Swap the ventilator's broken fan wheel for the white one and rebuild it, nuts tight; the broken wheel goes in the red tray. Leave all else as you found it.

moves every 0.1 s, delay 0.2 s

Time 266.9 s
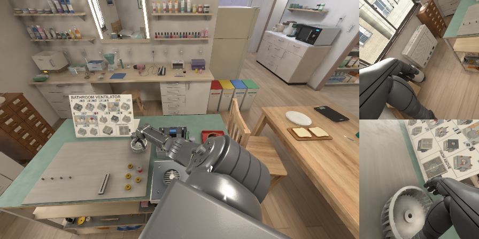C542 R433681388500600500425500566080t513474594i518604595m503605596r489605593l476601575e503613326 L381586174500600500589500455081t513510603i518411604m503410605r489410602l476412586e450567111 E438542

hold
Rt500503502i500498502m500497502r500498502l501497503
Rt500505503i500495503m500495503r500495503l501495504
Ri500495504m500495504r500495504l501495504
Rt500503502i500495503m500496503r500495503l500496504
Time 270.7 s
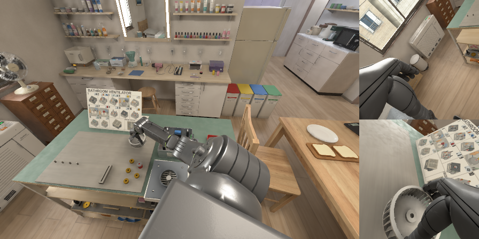C542 R432669388500600500425500566080t513484601i519595601m503595603r489592601l476586587e508613327 L380587174500600500589500455081t513510603i518411604m503410605r489410602l476412586e450566111 E438542

hold
Ri499489503m501493501r500494502
hold
hold
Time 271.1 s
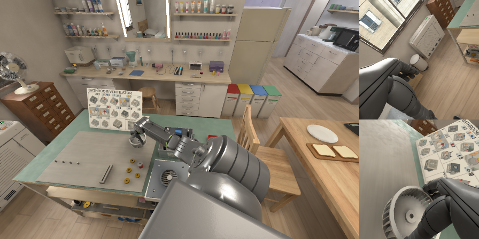C542 R432668388500600500425500566080t513483600i518594602m503594603r490591602l476586587e508614328 L380586174500600500589500455081t513510603i518411604m503410605r489410602l476412586e449567111 E438542

hold
hold
Rr501493502
hold
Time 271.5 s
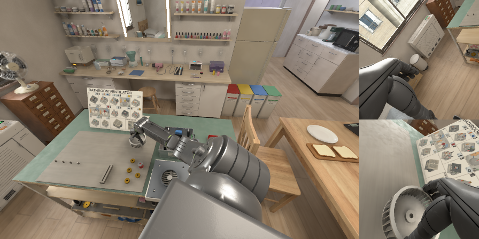C542 R433669388500600500425500566080t513483600i518594601m503594603r489591602l476586587e509614328 L381586174500600500589500454081t513510603i518411604m503410605r489410602l476412586e451567111 E438542

R505495500
R511490500500501500500
R522481500500502500500
R532474500500503500500
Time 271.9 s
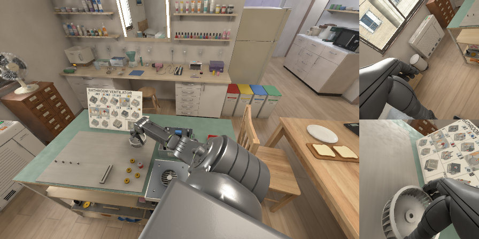C542 R433668388500600500425500566080t513483600i518593601m504594603r489591602l476586587e509614328 L380586174500600500589500455081t513510603i518411604m503410605r489410602l476412586e450567111 E438542

R542468501500503500500
R550466501500504500500
R557471501500504500500
R562479501499504500500
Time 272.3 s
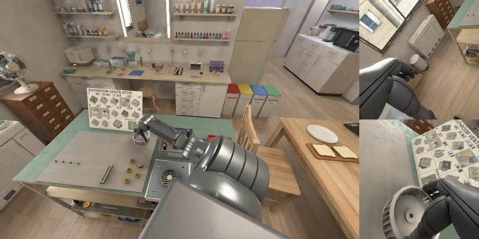C542 R441661388500600500427500569080t513483600i518593601m504594603r489591602l476586587e519614329 L381586174500600500589500454081t513510603i518411604m503410605r489410602l476412586e450567111 E438542

R566488501499504500500
R568494502499504500500
R569497502500505499500
R569499502500505499500
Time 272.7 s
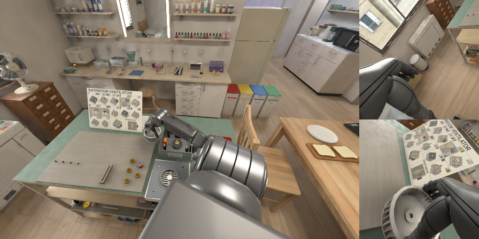C542 R460654389500600500431500572080t513483600i518593601m504594603r489591602l476586587e538612328 L380586174500600500589500455081t513510603i518411604m503410605r489410602l476412586e450567111 E438542

R564499502500504499500
R557500501500503499500
R545500501500503499500
R534501500
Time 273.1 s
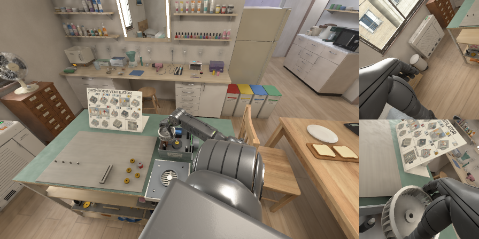C542 R482653390500600500434500575080t513483600i518593601m504594603r489591602l476586587e554609324 L380586174500600500589500454081t513510603i518411604m503410605r489410602l476412586e449567111 E438542

R521501500500502500500
R511501500
hold
hold
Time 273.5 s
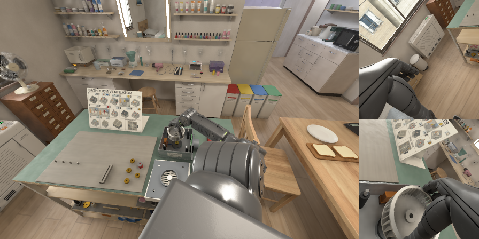C542 R495653390500600500436500577080t513483600i518593601m504594603r489591602l476586587e562607319 L380586174500600500589500455081t513510603i518411604m503410605r489410602l476412586e449567111 E438542

R501499500
hold
R501502500
R500509499499500499500
R499517499
R498524499
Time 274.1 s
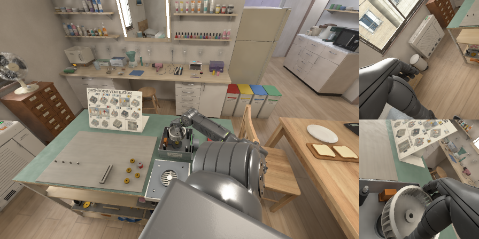C542 R495654391500600500437500577080t513483600i518593601m504594603r489591602l476586587e562607319 L380586174500600500589500455081t513510603i518411604m503410605r489410602l476412586e449567111 E438542

R498526499r501492502
R499522499
R500516499
R500511499
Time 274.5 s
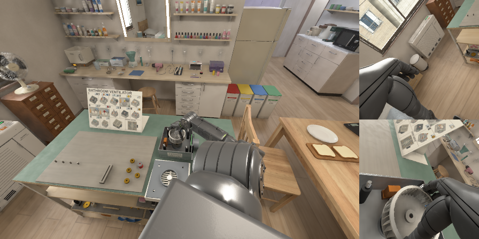C542 R495661390501600499437501577080t513483600i518593602m504594603r489591602l476586587e559609319 L380586174500600500589500455081t513510603i518411604m503410605r489410602l476412586e449567111 E438542

R501508499
R501507500
R501505500
hold
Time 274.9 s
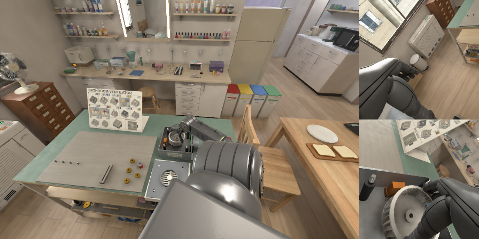C542 R494665390501600499437501577080t513483600i518593602m504594603r489591602l476586587e559610318 L380586174500600500589500455081t513510603i518411604m503410605r489410602l476412586e449567111 E438542

hold
hold
R500500499
hold
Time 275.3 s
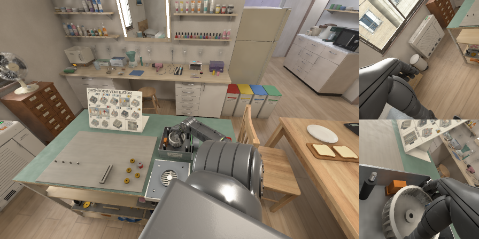C542 R494667390501600499437501577080t513483600i518593602m504594603r489591602l476586587e558610318 L380586174500600500589500455081t513510603i518411604m503410605r489410602l476412586e449567111 E438542

R500502499
R501506500
R501510500
R501513500
R501513499t497512503m500492502
R501510499
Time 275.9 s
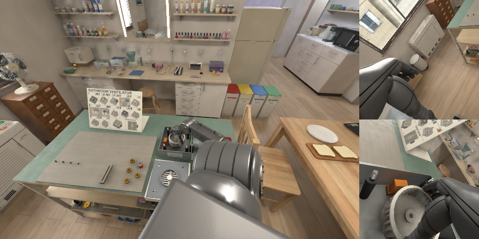C542 R494668390501600499437501577080t513483600i518593602m504594603r489591602l476586587e557611318 L380586174500600500589500455081t513510603i518411604m503410605r489410602l476412586e449567111 E438542

R501507499
hold
hold
hold
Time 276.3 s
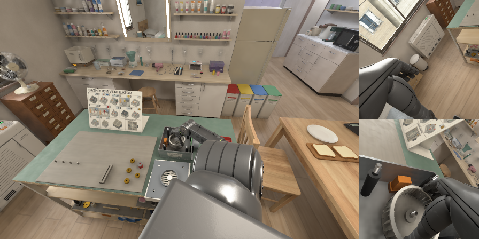C542 R494672390501600499437501577080t513483600i518594601m503594604r489591602l476586587e556612318 L380586174500600500589500455081t513510603i518411604m503410605r489410602l476412586e450567111 E438542

R501500500t498507502i500494502m500495501r501495501
Rt500501500i500499500m500499500r500499500
Rt500499500i500501500m500501500r500501500l500501499
Rt500498499i500501499m500501499r500501499l500502499
Rt499498499i500501499m500502499r500502499l500503498
Rt499498498i500502498m500503498r500503498l500503498
Rt499495496i500508495m500508495r500509494l500509493
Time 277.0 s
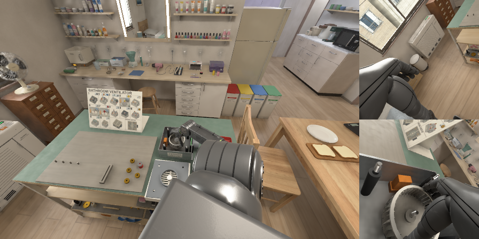C542 R494673390501600499437501577080t514480599i518596600m503596603r489593601l476589585e556612318 L380586174500600500589500455081t513510603i518411604m503410605r489410602l476412586e449567111 E438542

Rt500493495i500509494m500509494r500512492
Rt498496496i500506496m500506495r500508494
Rt500499498r500504497l500504496
Rl499504496
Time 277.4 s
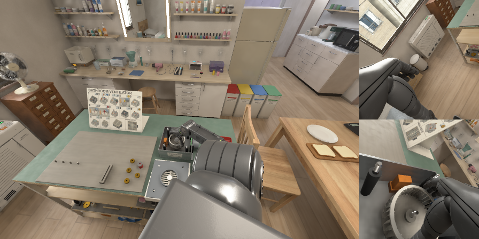C542 R494673390501600499437501577080t513474595i518603595m503604598r489603595l476596580e556612318 L380586174500600500589500455081t513510603i518411604m503410605r489410602l476412586e449567111 E438542

hold
hold
R500492499
R501484499
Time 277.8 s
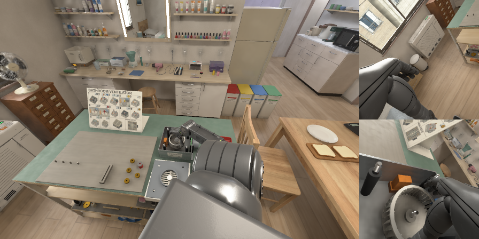C542 R494673390501600499437501577080t513474594i518604594m503605596r489604593l476599577e556612318 L380586174500600500589500455081t513510603i518411604m503410605r489410602l476412586e449567111 E438542

R501474500
R501469500
R501462500
R501459499
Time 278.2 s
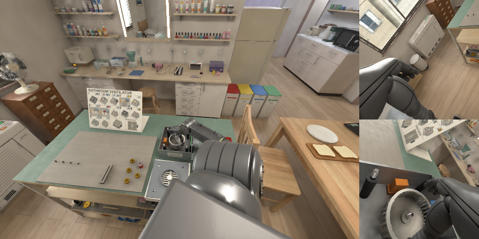C542 R495667390501600500437501577080t513474594i518604594m503605596r489605593l476600576e558611318 L380586174500600500589500455081t513510603i518411604m503410605r489410602l476412586e449567111 E438542

R501462500
R500470500
R500482500
hold
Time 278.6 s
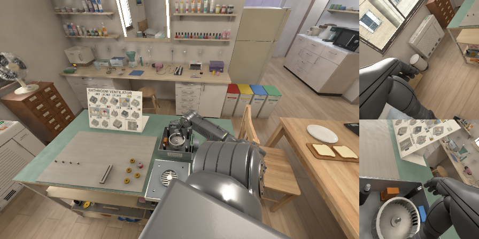C542 R495654390501600500437501577080t513474594i518604594m503605596r489605593l476600576e561607320 L380586174500600500589500455081t513510603i518411604m503410605r489410602l476412586e449567111 E438542

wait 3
Rt500500501i500499501
Rt500503503i500496504m501498502r500493503l500500499
Rt501507506i501491507m501493505r500463505l501483511
Rt502512507i502487508m502488507r501436485l504452510
